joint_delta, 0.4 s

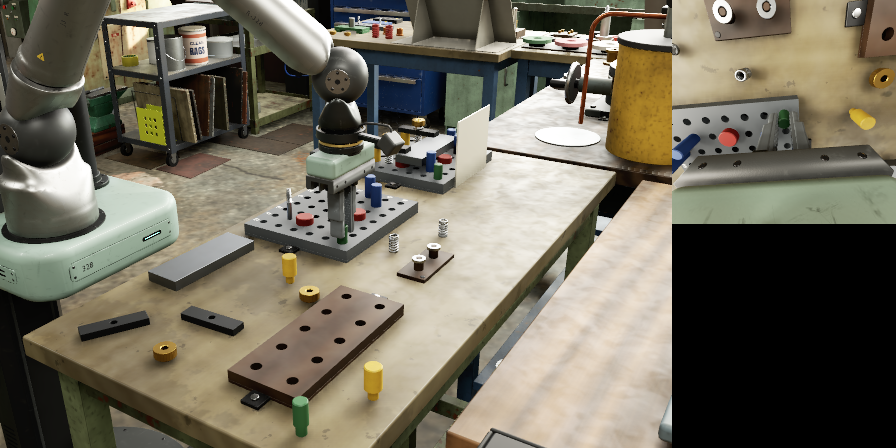R joints -2 28 20 105 -12 49 28, 515 154 46, 0 0 -100, 0 -100 0, 15. Torso joints 462. Base. Camera 1055 -666 483, -51 76 -40, 83 55 -2

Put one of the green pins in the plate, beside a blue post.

R500498500500501502499517 B500500500
